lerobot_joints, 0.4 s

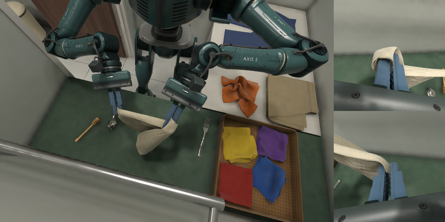R joints 45 36 -52 133 17 -81 51, 482 -78 1054, 82 29 -49, 32 -95 -1, 6. L joints 87 47 -82 126 39 -66 68, 519 92 1114, 81 -30 -51, -35 -94 1, 2. Torso joints 422. Base. Camera 638 89 1530, -36 -2 -93, -17 99 5
{"right_j1.pos": 45.1, "right_j2.pos": 35.9, "right_j3.pos": -52.1, "right_j4.pos": 133.1, "right_j5.pos": 17.4, "right_j6.pos": -81.2, "right_j7.pos": 51.4, "right_grip.pos": 5, "left_j1.pos": 86.8, "left_j2.pos": 47.4, "left_j3.pos": -81.8, "left_j4.pos": 126.2, "left_j5.pos": 38.9, "left_j6.pos": -66.4, "left_j7.pos": 67.6, "left_grip.pos": 2, "t1.pos": 422.2, "forward.pos": 0.0, "left.pos": 0.0, "turn_left.pos": 0.0}

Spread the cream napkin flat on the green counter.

{"right_j1.pos": 52.1, "right_j2.pos": 35.0, "right_j3.pos": -48.6, "right_j4.pos": 132.5, "right_j5.pos": 22.5, "right_j6.pos": -90.3, "right_j7.pos": 52.9, "right_grip.pos": 0, "left_j1.pos": 86.8, "left_j2.pos": 48.3, "left_j3.pos": -82.9, "left_j4.pos": 126.3, "left_j5.pos": 37.7, "left_j6.pos": -66.5, "left_j7.pos": 67.9, "left_grip.pos": 0, "t1.pos": 420.9, "forward.pos": 0.0, "left.pos": 0.0, "turn_left.pos": 0.0}
